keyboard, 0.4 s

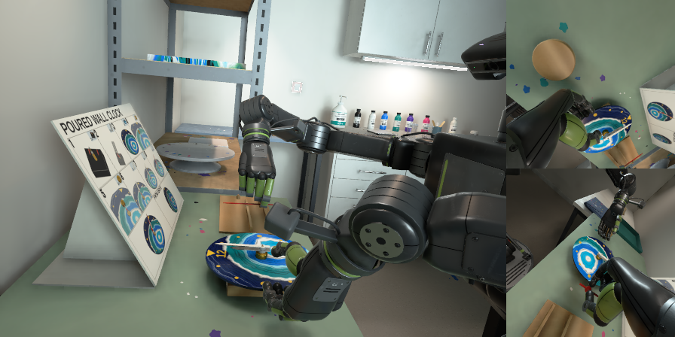R 41 255 706, 1 100 1, 11 1 -99, 1, tips 18 34 106, 18 57 108, 7 45 63, -10 43 56, -22 42 51. L 55 255 442, -33 25 91, 7 -95 29, 35, tips 15 -23 124, 21 -72 125, 4 -74 126, -12 -76 122, -27 -80 110. Base. Camera 1181, 2 24 97, 100 -9 0

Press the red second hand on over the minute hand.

R> a1 f1 s85 e1 x1 L> x1
